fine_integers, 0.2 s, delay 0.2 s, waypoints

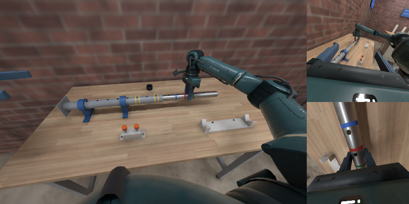R 505 -347 75, -15 4 -99, 97 -16 -16, 35. L 443 262 294, 14 -99 -7, -99 -14 1, 110. Base. Camera 111 -24 432, 73 -21 -65, -28 -96 0
50510,-34728,7459,-22940,-19503,1416,3532,44273,26194,29431,13708,-11775,12641,11000,0,0,0

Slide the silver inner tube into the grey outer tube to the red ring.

52094,-24542,7671,-22909,-19590,1516,43,44238,26228,29415,13705,-11775,12646,11000,-49,11,-1
